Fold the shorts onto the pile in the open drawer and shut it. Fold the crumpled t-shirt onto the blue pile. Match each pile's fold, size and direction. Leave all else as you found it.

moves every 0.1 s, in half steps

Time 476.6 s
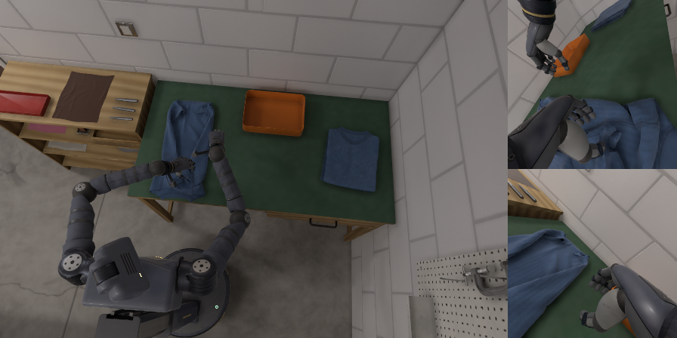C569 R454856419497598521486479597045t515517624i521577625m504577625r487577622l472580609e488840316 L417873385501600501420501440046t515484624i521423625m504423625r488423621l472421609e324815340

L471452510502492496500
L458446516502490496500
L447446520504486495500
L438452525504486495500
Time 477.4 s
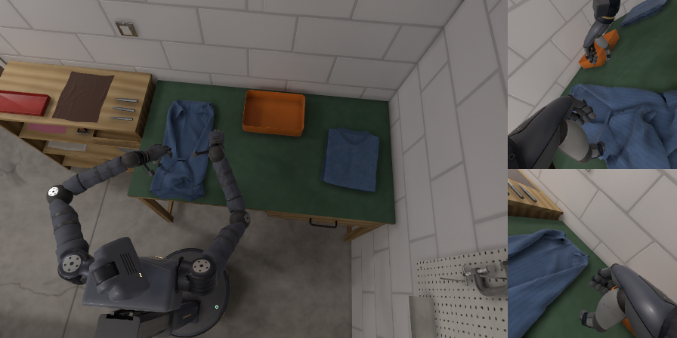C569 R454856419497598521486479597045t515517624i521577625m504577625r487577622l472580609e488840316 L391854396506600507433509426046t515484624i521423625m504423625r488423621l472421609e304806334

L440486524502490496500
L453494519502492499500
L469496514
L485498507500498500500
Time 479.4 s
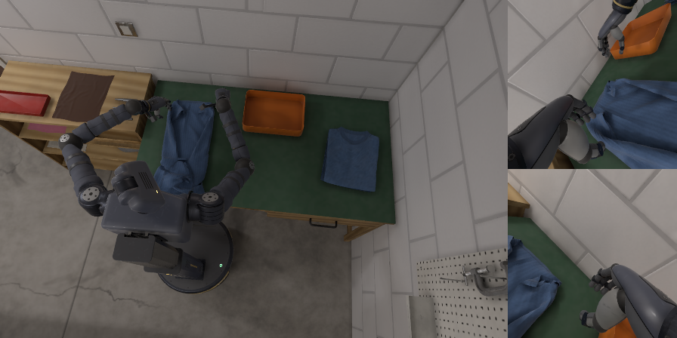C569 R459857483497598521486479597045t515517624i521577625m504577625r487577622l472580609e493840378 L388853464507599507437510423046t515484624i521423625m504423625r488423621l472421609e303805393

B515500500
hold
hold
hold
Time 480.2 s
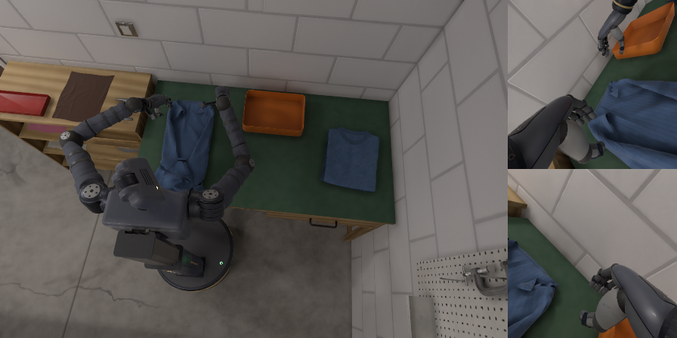C569 R460856485497598521487479597045t515517624i521577625m504577625r487577622l472580609e493840381 L388853466507599508437510423046t515484624i521423625m504423625r488423621l472421609e303805397

hold
R494502501t500492500i500508500m500508500r500508500l500508500 L500502507500496500500t500507500i500493500m500493500r500493500l500492500
R488506503t500490500i500510500m500510500r500510500l500509500 L498508520500492500500t500510500i500490500m500490500r500490500l501492500
R480508505497498499500 L498514532502488499500l501494500
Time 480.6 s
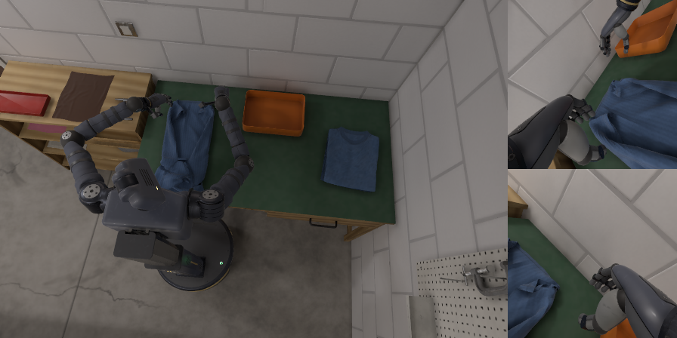C569 R458857485497598521486479597060t515509624i521585625m504585625r487585622l472588609e492840382 L387854468507599508440511421060t515490624i521416625m504416625r488415621l472413609e304806398

R474512507496498500500l500503500 L497516542502486499500
R466512509496496500500 L495520550502482499500l500499500
R461514509496496498500 L495522557502478499500
R461514509496498498500 L496524559502478499500l500498500
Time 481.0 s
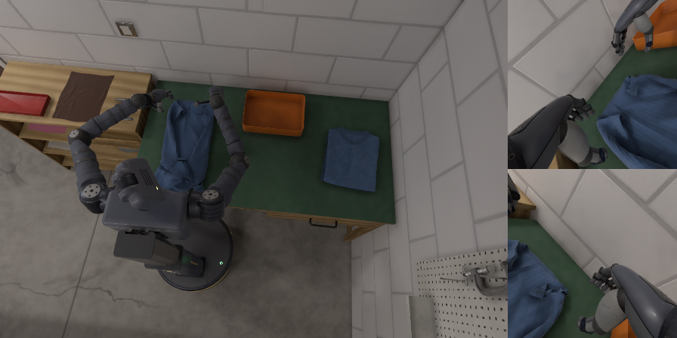C569 R451859487497598518484482597065t515507624i521587625m504587625r487587622l472590609e487839385 L387858478506599510450512414065t515494624i521413625m504413625r488413621l473412609e310809401

R463516508496498500500 L495524557504478500500
R465514507496496500500 L496520551504480500500l500499500
R471512506 L496516544502482499500
R478508506497498499500 L497514534502486499500e529500513
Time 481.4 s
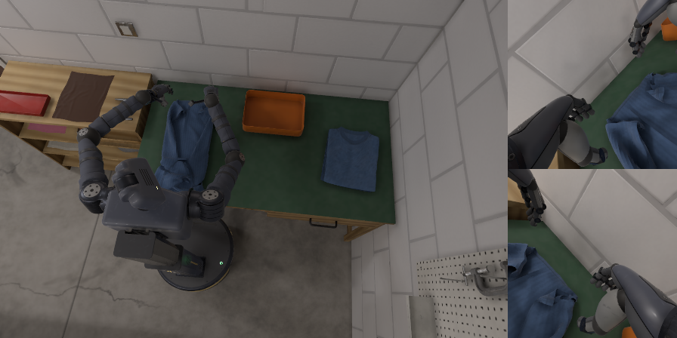C569 R443863489497599514482485597065t515507624i521587625m504587625r487587622l472589609e482839387 L386863491505599512465513407065t515494624i521413625m504413625r488413621l473411609e318811404

R486506504 L499510522503492501500
R491502501 L499502510
R497500499
hold
L500500500
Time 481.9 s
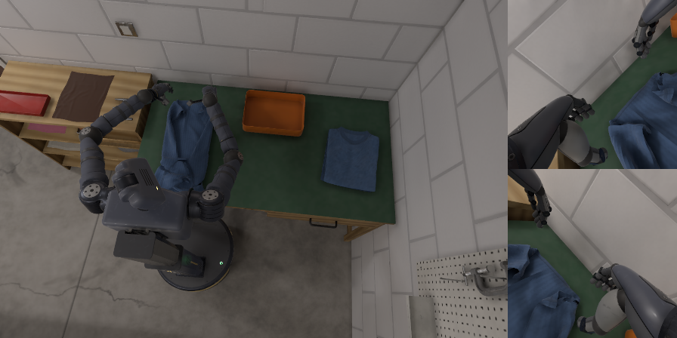C569 R441863489498599514481486597065t515507624i521587625m504587625r487587622l472589609e480838388 L385863493505599513467514407066t515494624i521413625m504413625r488413621l473411609e321811405

Rt500506500i500495500m500496500r500496500l501497500 L500502500500498500500t500495500i500504500m500504500r500505500l500503500
R502504503m500495500r500495500 L502504503t500494500i500505500m500505500l500504500
R501510506498502501500t500502500i500499500m499500500l500495500 L506508506498498501500m500505500
R500516512497502499500t500510500i500495500m500498500 L509516511496498500500t500489500i500505500l500502500
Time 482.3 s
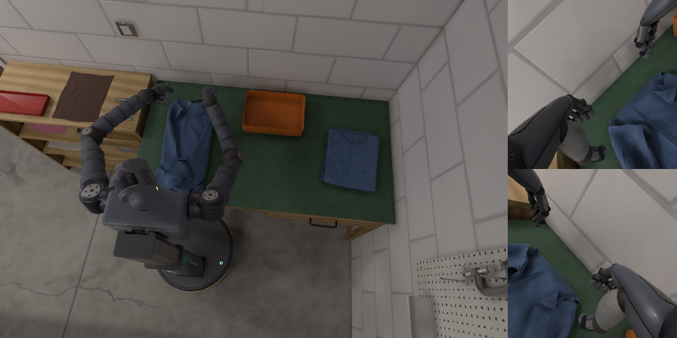C569 R442865490497599513482487597056t515511624i521583625m504583625r487583622l473586609e479838388 L386864494504599513468514406056t515489624i521418625m504417625r488417621l473415609e322811405

R500522516495502499500t500501500i500499500m500499500 L514524515496498500500t500499500i500501500
R501528518495504499500t500509500i500494500m500496500 L513530518497496502500
R500532516496504500500t500497500i500501500m500498500 L512532516495494503500
R498536513495504499500t500497500i500501500m500499500 L510534513494494501500
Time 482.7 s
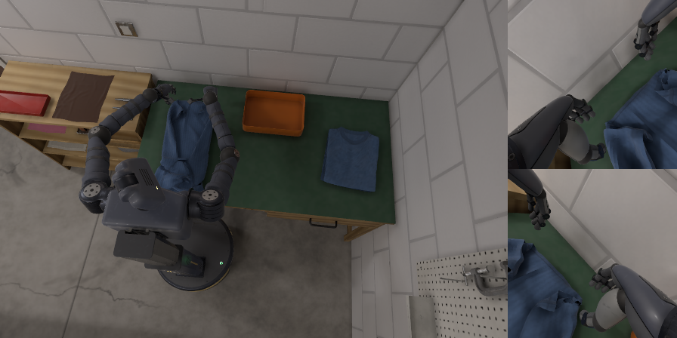C569 R442870493498600510484490598049t515517624i521579625m504581625r487582622l472583609e475835391 L388870497503599510470510405053t515486624i521419625m504418625r488418621l473416609e330814407

R500538512495504499500 L508536509494496501500
R500538507495502499500 L507540508
R500540504 L503540505497500502500
R498536504497502499500 L502536503497500502500
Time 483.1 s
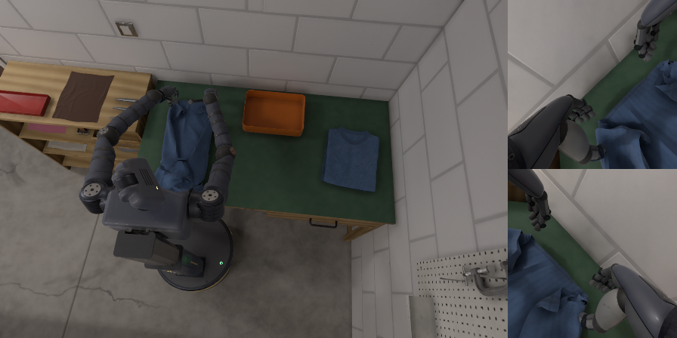C569 R442878495499600505486495599053t515513624i521581625m504581625r487582622l472583609e470834392 L390879499502600505473506404054t515487624i521419625m504418625r488418621l473416609e338817408

R498530501 L503530501
R498522501 L500524500498500501500
R498516501498498501500 L500514500
R500508500 L500506500
